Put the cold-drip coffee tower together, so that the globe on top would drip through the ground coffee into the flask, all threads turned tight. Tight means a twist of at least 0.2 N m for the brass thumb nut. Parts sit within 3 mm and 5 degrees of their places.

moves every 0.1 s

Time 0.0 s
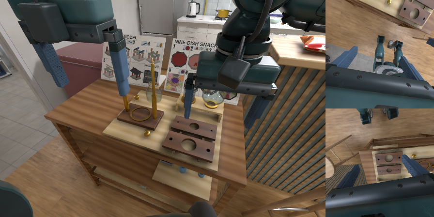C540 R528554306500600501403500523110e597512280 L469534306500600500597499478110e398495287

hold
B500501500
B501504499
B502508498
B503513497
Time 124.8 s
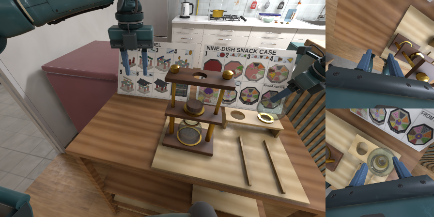C540 R607580360480591536587499550065e619528265 L479553356500600499600500501043e418514315

R499509501
hold
hold
R500500500500500500474
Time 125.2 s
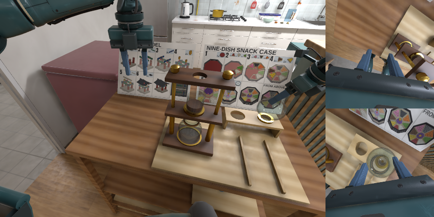C540 R607582361480591536587499550064e619529266 L479553356500600499600500501043e418514315

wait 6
R500500500500500500490
hold
hold
hold
hold
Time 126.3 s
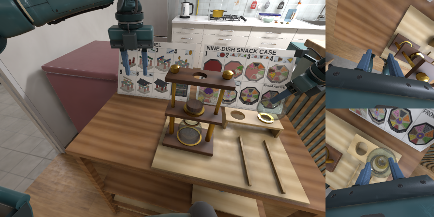C540 R607582361480591536587499550045e619529266 L479553356500600499600500501043e418514315

R500492500
R500483500
R500475501
R500472500
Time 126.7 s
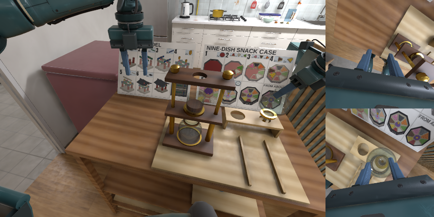C540 R607575361480591536587499550045e619527266 L479553356500600499600500501043e418514315

R498469500
R496467500e495483500
R488463500
R480460499
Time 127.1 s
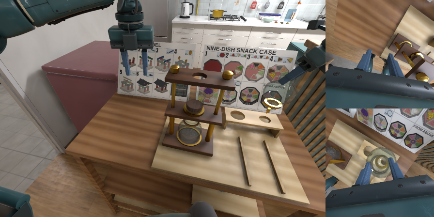C540 R603560361480591536587499550045e616521266 L479553356500600499600500501043e418514315

R472460499
R468462499
R466464500
R465465500
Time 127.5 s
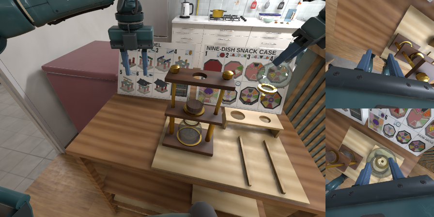C540 R590544361480591536587499550045e612513268 L479553356500600499600500501043e418514315

R465465500
R465464500
R465464500
R465464500
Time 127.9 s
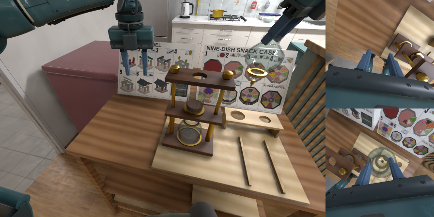C540 R576531361480591536587499550045e603505271 L479553356500600499600500501043e418514315

R465464499
R465465497
R463467495
R461470492e475481501
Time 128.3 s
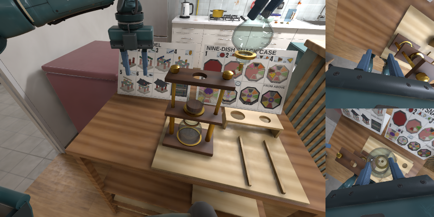C540 R559514359480591536587500550045e592498274 L479553356500600499600500501043e418514315

R459475488e478482498
R458480485e482485496
R457486482
R457491480
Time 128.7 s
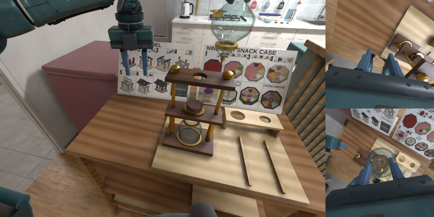C540 R540507352480591537587499549045e584491273 L479553356500600499600500501043e418514315

R461499479
R467505480
R477509485
R487509490
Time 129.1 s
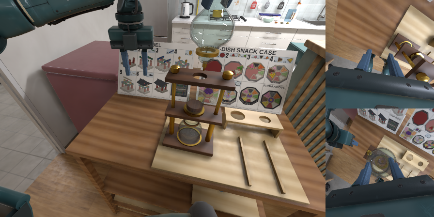C540 R528509346480591537587499550045e582488271 L479553356500600499600500501043e418514315

R494505496
hold
R500500500
hold
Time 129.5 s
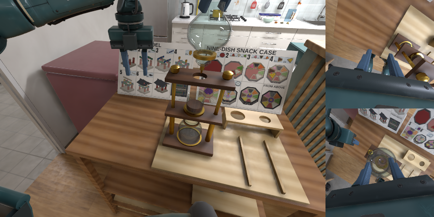C540 R527510345480591537587499550045e583488271 L479553356500600499600500501043e418514315

hold
R499502502
R498505504
R499507503
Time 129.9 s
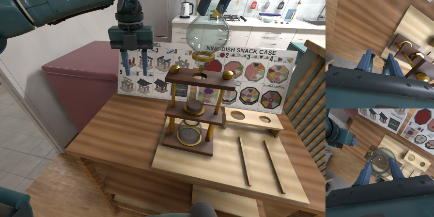C540 R526511345480591537587499550045e583489272 L479553356500600499600500501043e418514315

R500508501
R501509500
R500511499
R500514499
